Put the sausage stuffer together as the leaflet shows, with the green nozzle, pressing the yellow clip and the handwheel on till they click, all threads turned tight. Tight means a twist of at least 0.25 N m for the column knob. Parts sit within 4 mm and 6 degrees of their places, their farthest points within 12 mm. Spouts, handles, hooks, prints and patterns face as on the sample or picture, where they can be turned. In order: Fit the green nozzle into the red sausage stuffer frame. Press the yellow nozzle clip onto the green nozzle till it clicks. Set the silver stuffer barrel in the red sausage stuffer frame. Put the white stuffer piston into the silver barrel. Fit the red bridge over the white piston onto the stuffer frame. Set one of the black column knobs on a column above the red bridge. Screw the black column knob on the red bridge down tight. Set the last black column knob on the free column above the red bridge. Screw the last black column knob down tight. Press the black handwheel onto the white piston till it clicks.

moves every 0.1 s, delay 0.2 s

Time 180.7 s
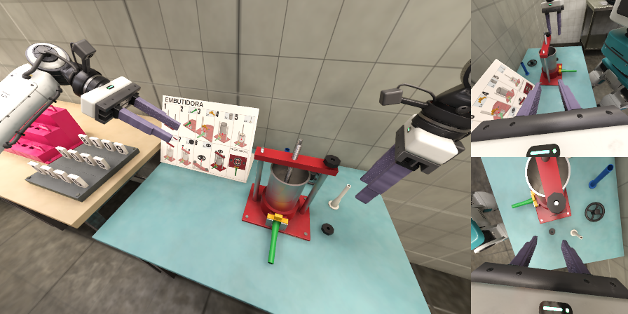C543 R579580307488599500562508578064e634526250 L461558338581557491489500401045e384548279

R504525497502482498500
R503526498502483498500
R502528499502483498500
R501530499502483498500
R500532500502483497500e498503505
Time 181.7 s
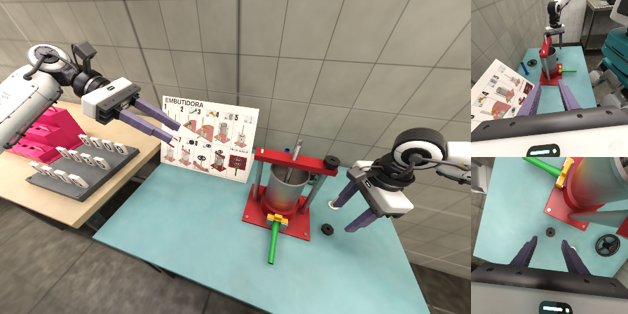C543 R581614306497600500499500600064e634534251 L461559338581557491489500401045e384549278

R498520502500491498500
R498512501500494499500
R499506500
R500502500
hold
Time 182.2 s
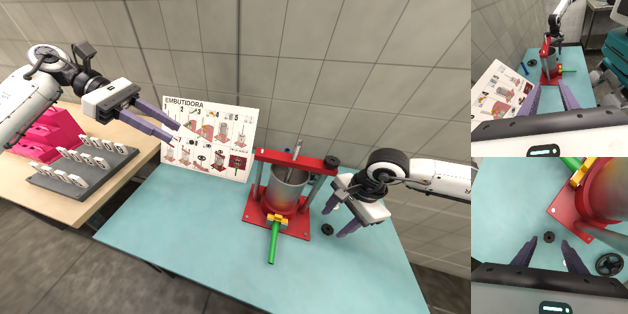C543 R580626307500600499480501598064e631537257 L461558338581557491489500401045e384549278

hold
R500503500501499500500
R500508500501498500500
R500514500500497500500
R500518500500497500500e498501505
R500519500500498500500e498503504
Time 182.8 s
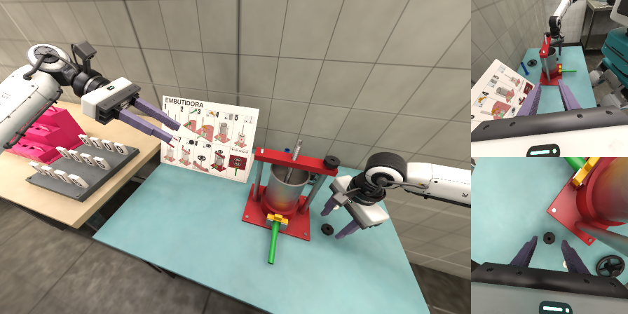C543 R580628307500600500478500598064e631538257 L461558338581557491489500401045e384549278

R500517500e498504504
R500513499500499500500e499504502
R500507500e500504500
R500503500e500502500
R500501500e500500500
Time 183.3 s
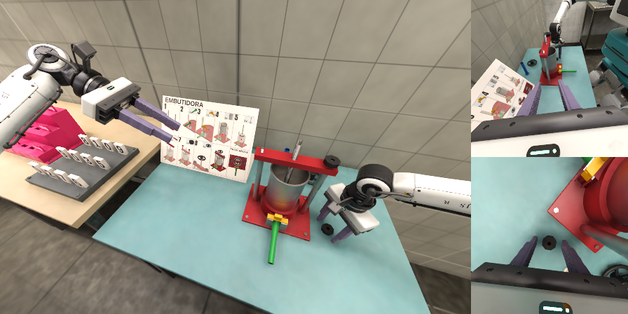C543 R580637307500600500475500597064e630540260 L461558338581557491489500401045e384549278

Re500500500
hold
R500500500500500500460
R500500500500500500460
R500500500500500500460
R500500500500500500460
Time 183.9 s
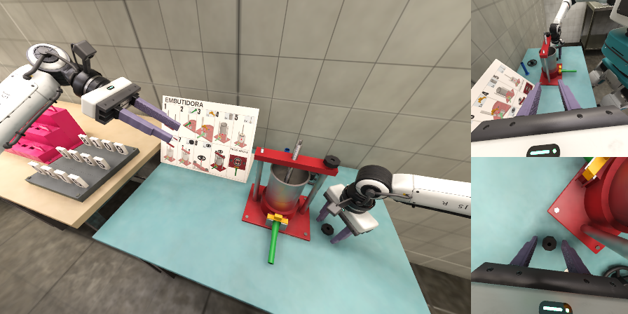C543 R580638307500600500475500597064e630541260 L461558338581557491489500401045e384549278

R500500500500500500464
hold
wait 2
R500496500
R500491500
R501483498500499501500
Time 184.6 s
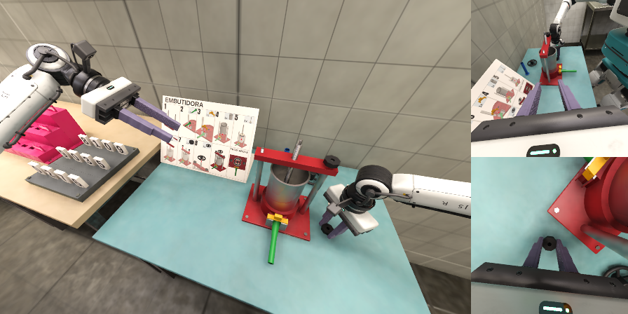C543 R580638307500600500475500597034e630541260 L461558338581557491489500401045e384549278

R503476496500498502500
R505468493501496503500
R504460491501493504500
R502455489501491505500
R500454490501490506500
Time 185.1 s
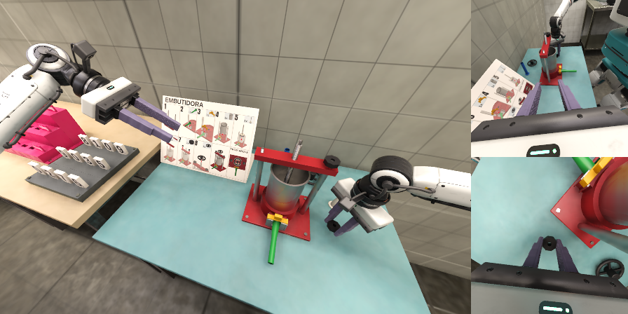C543 R581626305497600501472498596034e633537253 L461558338581557491489500401045e384549278

R494453492501490506500
R487453495502490506500
R481454499502490505500
R477456502502490504500e496485511
R473459505502490503500e494482518
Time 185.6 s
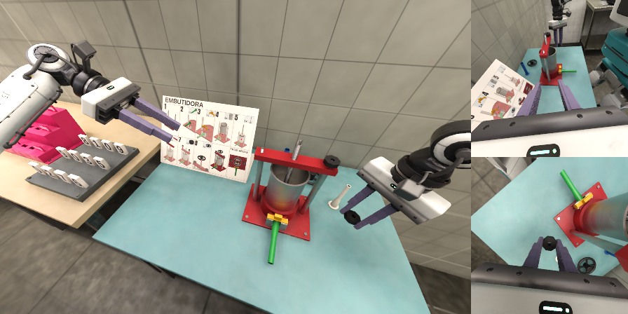C543 R579600301486599504455490589034e637534241 L461558338581557491489500401045e384549278

R469461508502490503500e491485525
R466463510502490502500e487484531
R465466512502491501500e483480533
R464469514502491500500
R463472516502491499500
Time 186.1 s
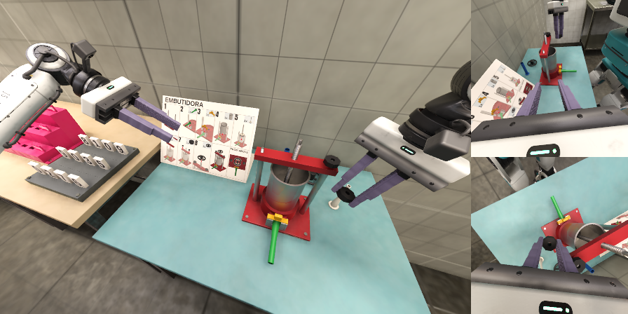C543 R563577304480598504439484578034e632525253 L461558338581558491489500401045e384549278

R462475519501491498500
R461478522501491498500
R461482524502490496500
R462486526502490495500e456480532
R465491530501489494500
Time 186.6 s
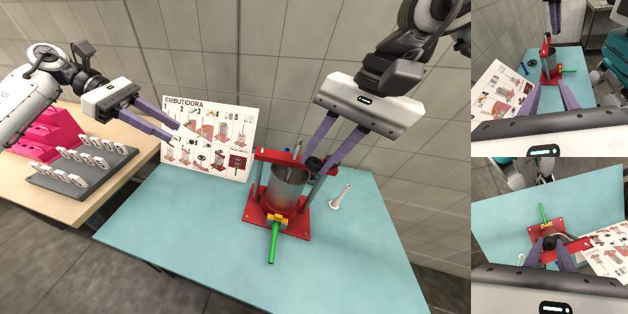C543 R542562313482598503426485565034e616513274 L461558338581558491489500401045e384548278

R469497533500489493500
R476506532500490492500
R482512528501491493500
R489515520501494495500
R495515513501496497500
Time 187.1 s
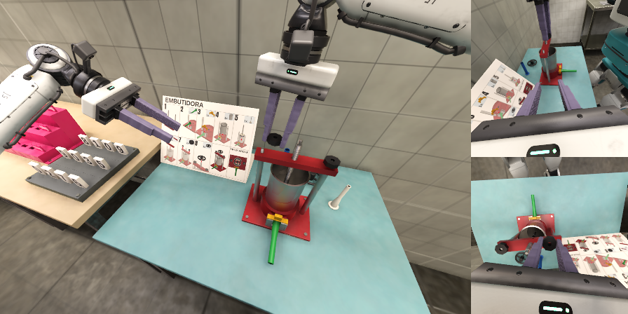C543 R525558328493600500414494550034e589507290 L461558338581558491489500401045e384549278

R499511507
R500507502
hold
R500501500
hold
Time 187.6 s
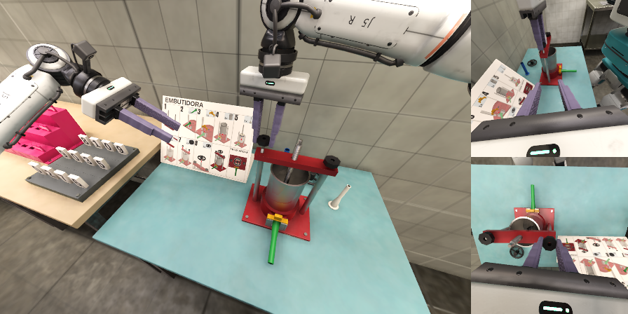C543 R520565336500600501409500542034e582509294 L461558338581557491489500401045e384549278

hold
R500504499
R500507499499500500500
R500507500
R500506500
R500506499
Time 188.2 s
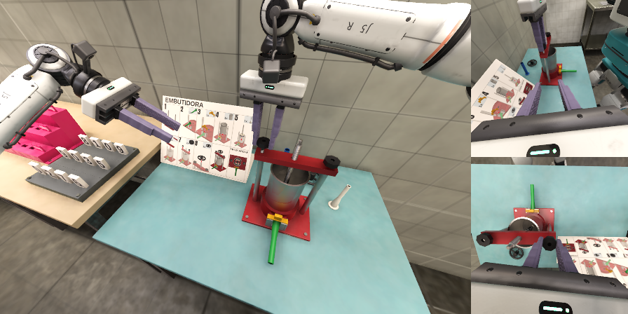C543 R520567336500600500409500542034e582510294 L461558338581557491489500401045e384549278

R500505500
R500505500
R500505500
R500504500
hold
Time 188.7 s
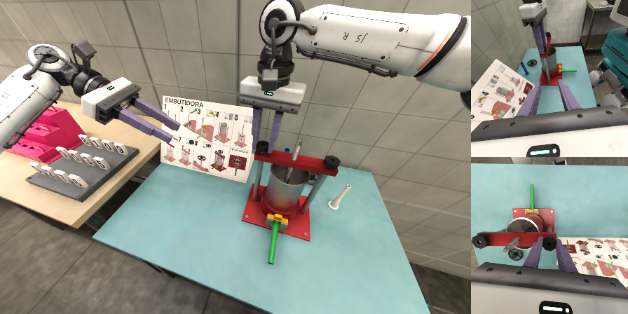C543 R520570336500600500409500542034e582512294 L461558338581557491489500401045e384549278

hold
R500503500500522500500
R500503500500544500500e499492497
R500503500500551500500
R501503500500552500500
R501502500500553500500
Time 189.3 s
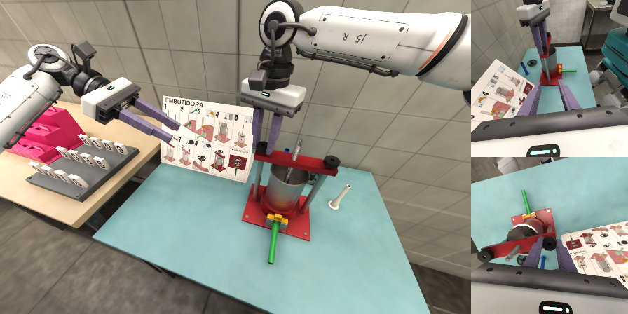C543 R520570336500600500428500569034e582510294 L461558338581557491489500401045e384549279

R501502500500553499500
R500502500500552499500
R500502499500552500500e499490496
R500502499500553499500
R500502499500553499500
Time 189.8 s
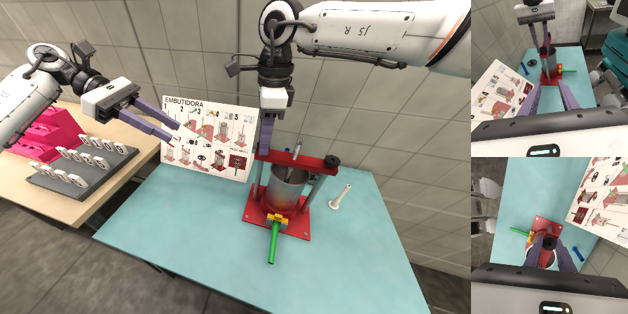C543 R520570336500600500519500598034e581506293 L461558338581557491489500401045e384549279

R500501499500552499500
R500501499500552499500
R500501499500552499500
R500501499500552499500e495488495
R500501499500552499500
